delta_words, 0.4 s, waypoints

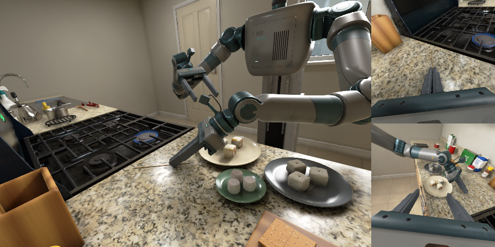R 65 152 682, 35 55 -76, -91 0 -42, 90. L -67 291 436, -80 60 4, 5 0 100, 2. Camera 308, -4 36 93, 99 11 0

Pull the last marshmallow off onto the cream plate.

R right 1 L right 1 up 1 near 1 tipaway 0 open 20
